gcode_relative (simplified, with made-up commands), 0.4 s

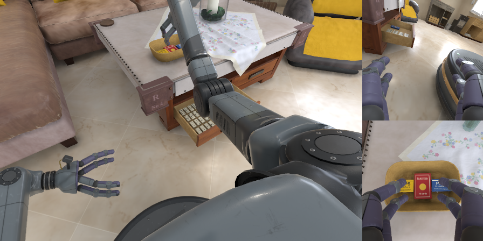R 866 -491 421, 52 0 -85, 0 -100 0, 75, tips 22 -47 175, 22 47 176, -22 47 176, -22 -47 176. L 474 42 190, -22 -91 -34, -95 12 29, 151, tips 22 88 176, 22 -88 176, -22 -88 176, -22 88 176. Camera 114 -42 820, 53 -34 -78, -55 -84 0

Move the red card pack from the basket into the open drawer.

T1 G91 G1 X2.6 Y0.6 Z-0.5 A0.0 B0.0 C0.0 S75.7
